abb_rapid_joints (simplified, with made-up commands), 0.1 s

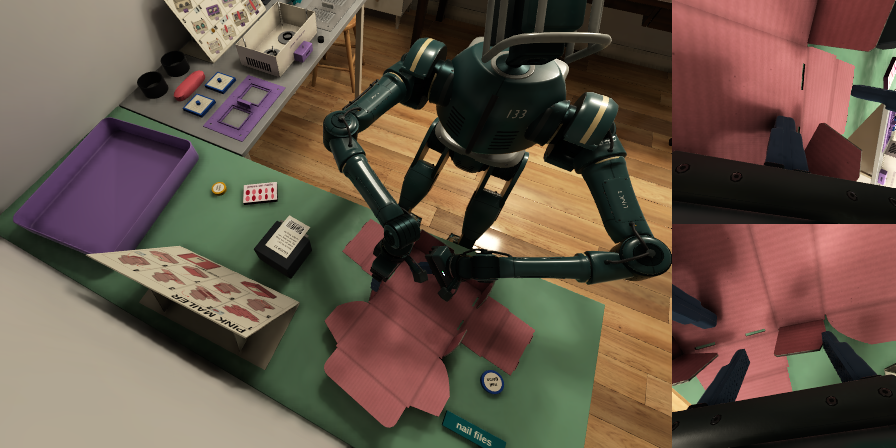R joints 93 14 -94 76 -94 84 -21, 542 -35 863, 13 -1 -99, 98 -13 13, 85. L joints 81 41 -101 103 -80 34 38, 458 23 797, 11 -68 -72, -27 -72 64, 0. Torso joints 293. Base. Camera 849 40 1720, -38 -28 -88, -53 85 -4
T_ROB_R: MoveAbsJ [92.6,14.3,-94.0,75.8,-93.7,84.5,-20.6], v10, fine, tool0;
T_ROB_R: g_MoveTo 85.5;
T_ROB_L: MoveAbsJ [81.4,40.9,-101.4,103.3,-79.8,34.2,38.4], v10, fine, tool0;
T_ROB_L: g_MoveTo 0.0;
Set_torso [292.7];
Set_base [0.0,0.0,0.0];

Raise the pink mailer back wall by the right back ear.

T_ROB_R: MoveAbsJ [92.6,13.7,-92.1,74.8,-87.4,89.3,-22.0], v150, fine, tool0;
T_ROB_R: g_MoveTo 83.8;
T_ROB_L: MoveAbsJ [80.9,40.3,-102.0,102.6,-80.4,34.3,38.4], v80, fine, tool0;
Set_torso [291.7];
Set_base [-0.2,-0.1,0.0];
